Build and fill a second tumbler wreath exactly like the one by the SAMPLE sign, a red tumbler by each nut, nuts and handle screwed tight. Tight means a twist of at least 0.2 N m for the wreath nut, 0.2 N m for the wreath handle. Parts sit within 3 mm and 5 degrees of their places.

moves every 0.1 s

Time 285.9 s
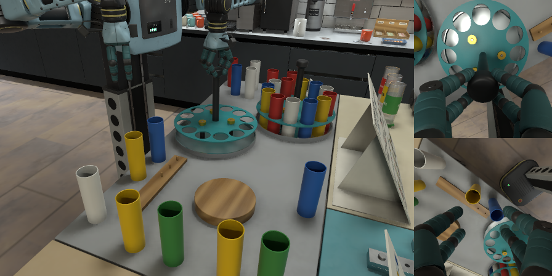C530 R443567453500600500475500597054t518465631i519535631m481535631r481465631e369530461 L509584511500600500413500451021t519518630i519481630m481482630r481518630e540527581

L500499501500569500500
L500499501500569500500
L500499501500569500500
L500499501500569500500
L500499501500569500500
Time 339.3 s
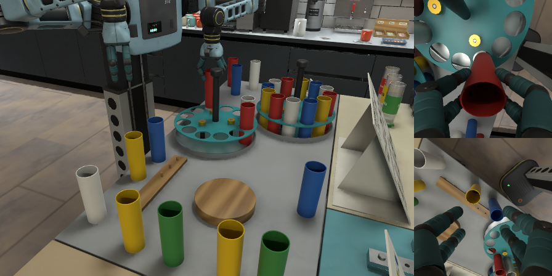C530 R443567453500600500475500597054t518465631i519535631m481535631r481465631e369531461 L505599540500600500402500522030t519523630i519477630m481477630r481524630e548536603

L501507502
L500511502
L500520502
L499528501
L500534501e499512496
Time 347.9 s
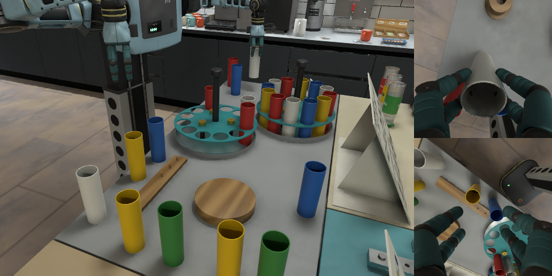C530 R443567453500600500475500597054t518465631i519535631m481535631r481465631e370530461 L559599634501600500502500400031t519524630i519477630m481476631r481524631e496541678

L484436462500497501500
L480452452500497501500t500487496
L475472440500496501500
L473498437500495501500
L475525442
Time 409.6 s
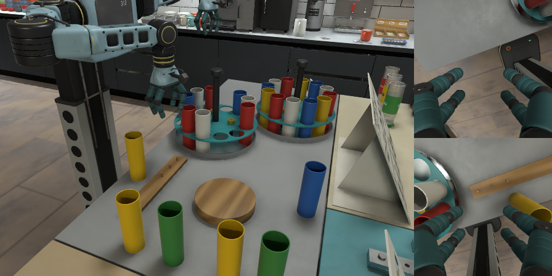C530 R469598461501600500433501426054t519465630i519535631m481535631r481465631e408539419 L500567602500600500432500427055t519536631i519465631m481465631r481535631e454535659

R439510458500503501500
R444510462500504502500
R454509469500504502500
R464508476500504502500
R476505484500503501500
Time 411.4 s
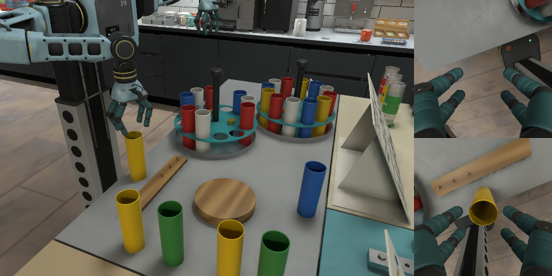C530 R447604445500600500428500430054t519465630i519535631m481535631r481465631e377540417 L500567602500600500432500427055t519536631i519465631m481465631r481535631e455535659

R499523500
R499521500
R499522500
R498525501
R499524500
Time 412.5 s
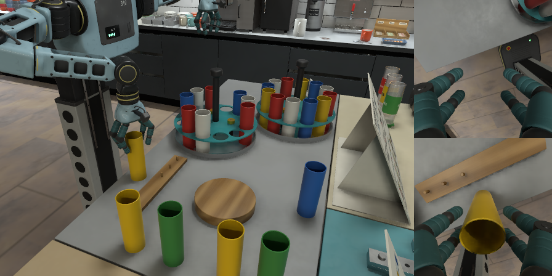C530 R447618445500600500428500430054t519465630i519535631m481535631r481465631e379543417 L500567602500600500432500427055t519536631i519465631m481465631r481535631e455535659

Rt500512500i500488500m500488500r500512500
Rt500502500i500496500m500496500r500504500
Rt500511498i500481496m500481496r500519496
Rt499500500i500497500m500497500r500503500
Rt500512497i500483495m500483495r500517495
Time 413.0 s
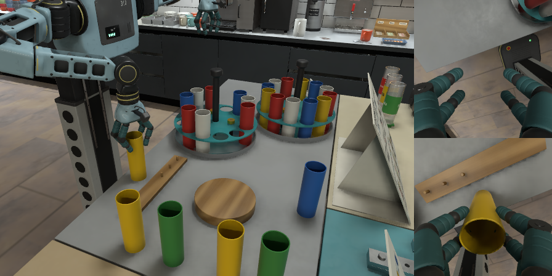C530 R447618445500600500428500430035t519474630i519525631m481524630r481475631e379543417 L500567602500600500432500427055t519536631i519465631m481465631r481535631e455535659

Rt500521493i500469487m500470487r500532487
Rt500526490i500462481m500463481r500538481
R500497501t499522491i500465482m500466483r500535482
R501485504499501500500t499519494i500468486m500470486r500531486
R503469508t499516495i500471488m500473488r500528488
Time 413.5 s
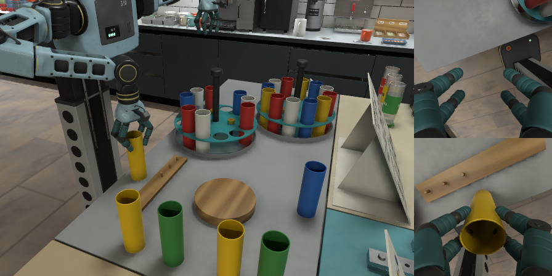C530 R447617445500600500428500431031t519477629i519524630m481523630r481477630e379543417 L500567602500600500432500427055t519536631i519465631m481465631r481535631e455535659

R507450515500503500500t499515495i500473489m500474489r500526489
R511436522500505500500t499514495i500475490m500476490r500525490e515488497
R514427528500506500500t499514496i500476491m500477491r500524491e525485496
R515424530500506500500t499513496r500523491e533481499
R517428534500507501500m500478491e541479499
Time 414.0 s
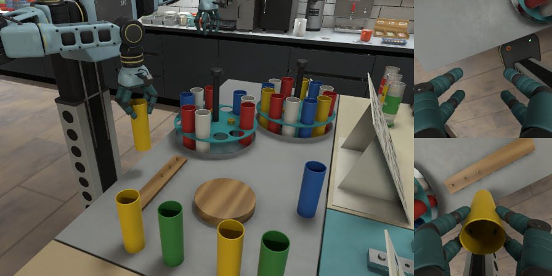C530 R451595453501600499424500435032t519476630i519524630m481523630r481476630e385538416 L500566602500600500432500427055t519536631i519465631m481465631r481535631e455534659

R520435539501508501500i500477491
R526451551501512501500
R532467562501515500500
R537480570500518500500
R539488574500520500500
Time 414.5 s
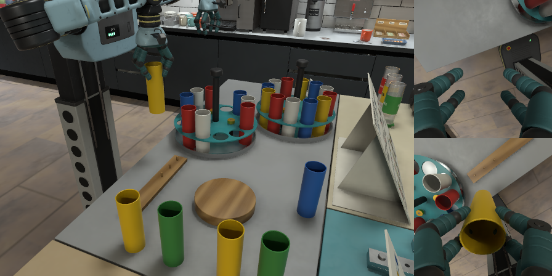C530 R461573472500600499415500447032t519476630i519524630m481523630r481476630e411530421 L500566602500600500432500427055t519536631i519465631m481465631r481535631e455534659

R539494575501522500500e575485542
R537501573501523499500e567488547
R531510563501521499500e553492544
R524517549501517499500e539500536
R514524529501511499500
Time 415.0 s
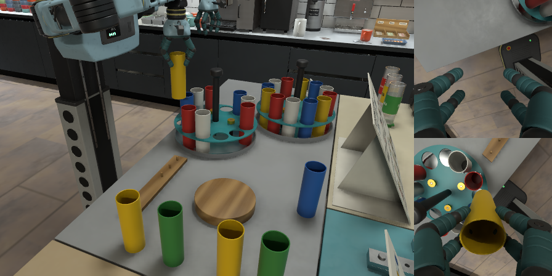C530 R476573501499600499403499475032t519476630i519524630m481523630r481476630e437525439 L501567602500600500432500427055t519536631i519465631m481465631r481535631e454534659

R506530513
R501540503
R499549500
R499549499
R499542500
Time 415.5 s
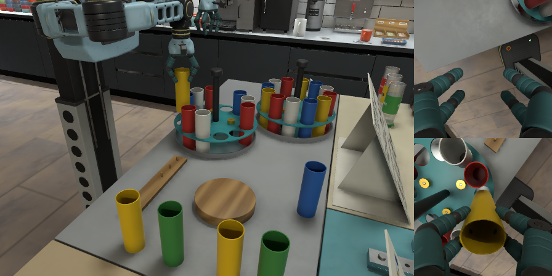C530 R479590507499600499402499482032t519476630i519524630m481523630r481476630e441532441 L500567602500600500432500427055t519536631i519465631m481465631r481535631e455534659

R499530500
R498520500
R498511499
R498505499
hold
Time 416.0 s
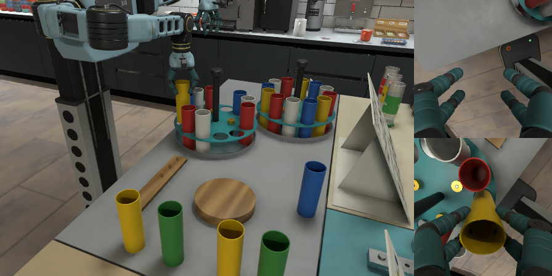C530 R479599507500600500402500482032t519476630i519524630m481523630r481476630e441537441 L500567602500600500432500427055t519536631i519465631m481465631r481535631e454534659

hold
R499505499
R498512499
R498522499
R499529499
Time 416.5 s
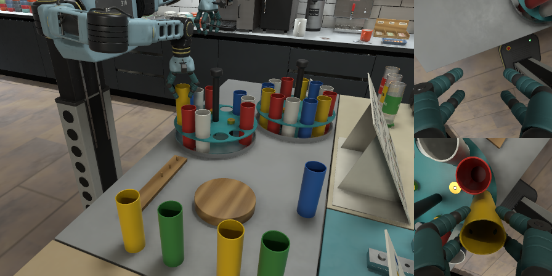C530 R479603506500600499402500482032t519476630i519524630m481523630r481476630e441538441 L500567602500600500432500427055t519536631i519465631m481465631r481535631e455534659

R499534499
R499535499
R498529499
R498521499
R498512500
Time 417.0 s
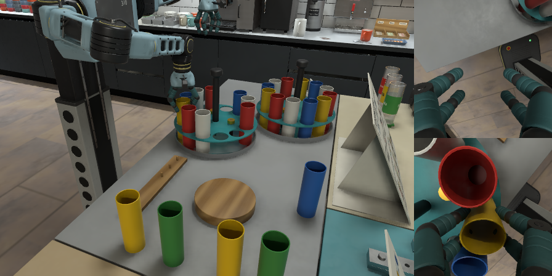C530 R479616506499600500402499482032t519476630i519524630m481523630r481476630e441544442 L501567602500600500432500427055t519536631i519465631m481465631r481535631e455534659

R499505500500500499500
R499501500
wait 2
Rt500507499i500488497m500488497r500512497
Rt500499500i500500501m500500501r500499500
Rt500498500i500502500m500502500r500498500
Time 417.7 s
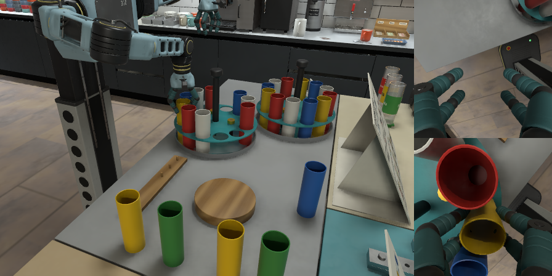C530 R479617506500600499402500482035t519475630i519525631m481524631r481475631e441545442 L500567602500600500432500427055t519536631i519465631m481465631r481535631e455534659

Rt500496500i500504500m500504500r500496500
Rt500491500i500509499m500510499r500491500
Rt499490501i500509500m500511500r500490500
Rt499494501i500506500m500507500r500493500
hold
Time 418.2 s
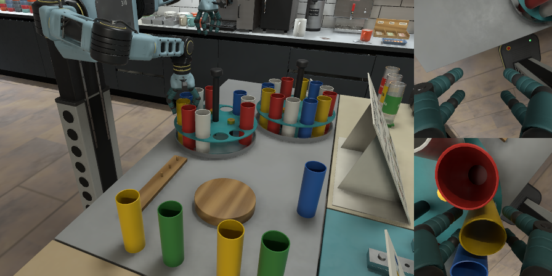C530 R479617506500600499402500482054t518465631i519534631m481535631r481465631e441545442 L500567602500600500432500427055t519536631i519465631m481465631r481535631e455534659

R498493499
R499481499
R499467500
R499455500
R496453488500499500500
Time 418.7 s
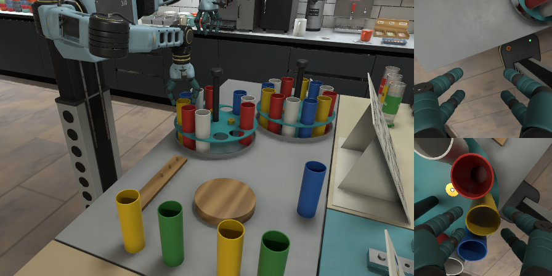C530 R479606506501600500402501482054t518465631i519535631m481535631r481465631e441541441 L501567602500600500432500427055t519536631i519465631m481465631r481535631e455534659

R492458466500496500500
R489470444500494500500
R486483429500493501500e451490460
R485493423500493501500e446494462 Le502502500
R485498421500494501500e442497466
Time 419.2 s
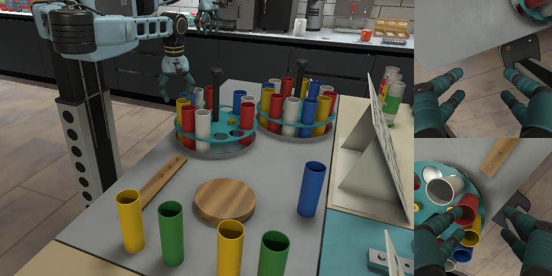C530 R475596482501600500404501474054t518465631i519535631m481535631r481465631e426535428 L500566602500600500432500427055t519536631i519465631m481465631r481535631e454534659

R485501422499494500500
R485502421499495500500
R484503421499496500500
R484503420499496501500
R484504420
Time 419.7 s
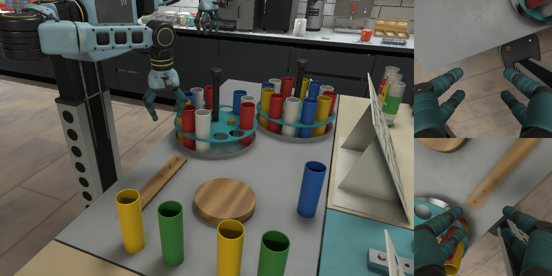C530 R471597450500600501406501467054t518465631i519535631m481535631r481465631e403536418 L500567602500600500432500427055t519536631i519465631m481465631r481535631e455535659

R484504420499497500500
R484505421499497500500
R484505421499497500500
R484505421498497500500
R484505420498497500500
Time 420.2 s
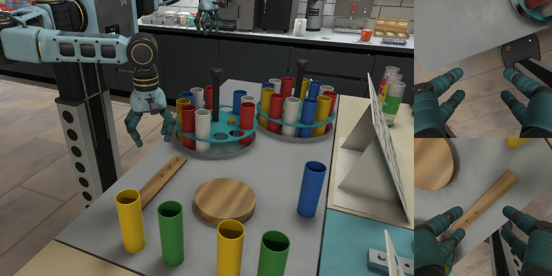C530 R465599418500600501407501463054t518465631i519535631m481535631r481465631e390538416 L500566602500600500432500427055t519536631i519465631m481465631r481535631e455535659

R484505421498497500500e494499500 Le501500499
R484506421499497500500e501499499
R485505425e507499500
R486505432
R488504444498499500500
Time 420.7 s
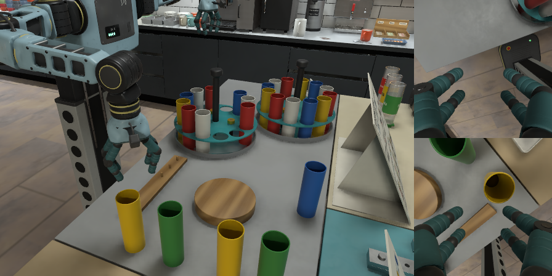C530 R461601387500600502408501461054t518465631i519535631m481535631r481465631e390538416 L500566602500600500432500427055t519536631i519465631m481465631r481535631e455535659

R490504456
R493503471
R496502484
hold
hold
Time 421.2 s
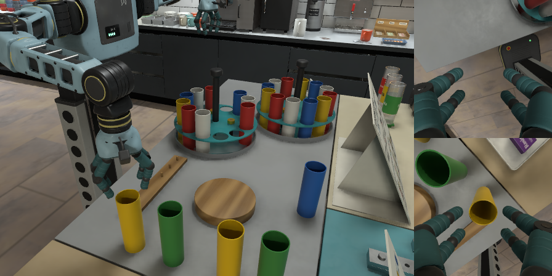C530 R459602377500600500408500460054t518465631i519535631m481535631r481465631e393538416 L500566602500600500432500427055t519536631i519465631m481465631r481535631e455535659

hold
hold
R498509500
R498519501
R498523501
R499521501
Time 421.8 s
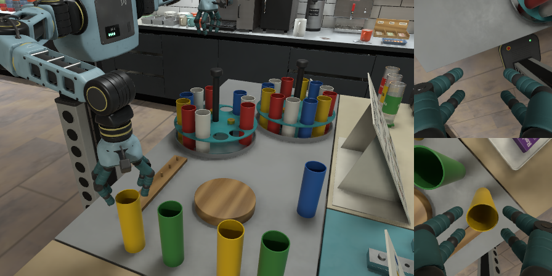C530 R459607377500600500408500460054t518465631i519535631m481535631r481465631e394540416 L500566602500600500432500427055t519536631i519465631m481465631r481535631e455535659

R499521500
R499525501
R500524501
R500519501
R500510500
